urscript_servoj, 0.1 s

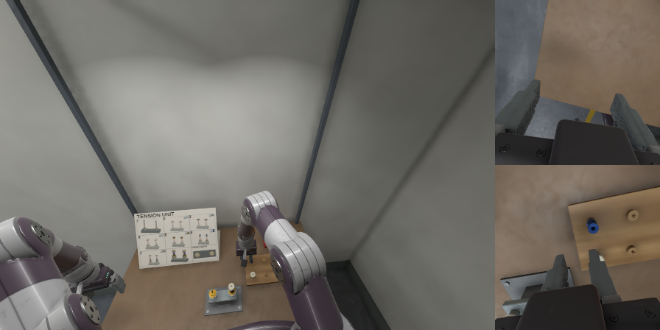R joints -12 51 29 85 1 16 18, 444 -109 107, -1 0 -100, -13 -99 0, 30. L joints 37 45 -1 110 0 26 -37, 380 429 237, 0 0 -100, 0 -100 0, 94. Torso joints 884. Base. Camera 30 -18 959, 81 -19 -56, -23 -97 0
servoj([-0.2019, 0.8836, 0.5051, 1.4771, 0.0180, 0.2844, 0.3158]) # right
rq_move(174) # right
servoj([0.6447, 0.7840, -0.0147, 1.9150, 0.0021, 0.4574, -0.6466]) # left
rq_move(0) # left
set_torso([0.884])
set_base([0.000, 0.000, 0.0000])

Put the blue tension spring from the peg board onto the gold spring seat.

servoj([-0.1368, 0.9819, 0.4933, 1.3911, -0.0106, 0.2775, 0.2767]) # right
servoj([0.6461, 0.7845, -0.0146, 1.9146, 0.0023, 0.4577, -0.6481]) # left
set_base([0.000, 0.000, -0.0001])
